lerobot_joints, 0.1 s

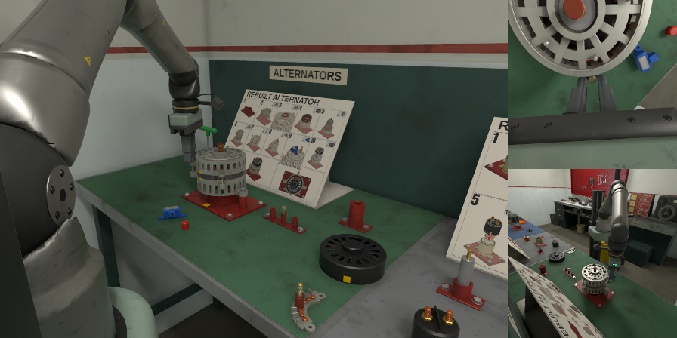R joints 13 53 -14 67 12 61 92, 654 -233 127, 0 0 -100, -87 50 0, 15. Torso joints 545. Base. Camera -272 -118 404, 90 -29 -32, -31 -95 -1
{"j1.pos": 13.3, "j2.pos": 53.2, "j3.pos": -13.8, "j4.pos": 66.9, "j5.pos": 12.3, "j6.pos": 61.3, "j7.pos": 92.1, "grip.pos": 13, "t1.pos": 545.5, "forward.pos": 0.0, "left.pos": 0.0, "turn_left.pos": 0.0}

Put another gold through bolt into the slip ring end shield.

{"j1.pos": 16.4, "j2.pos": 52.0, "j3.pos": -8.1, "j4.pos": 68.3, "j5.pos": 7.1, "j6.pos": 60.1, "j7.pos": 67.9, "grip.pos": 22, "t1.pos": 545.5, "forward.pos": -0.1, "left.pos": 0.0, "turn_left.pos": 0.0}
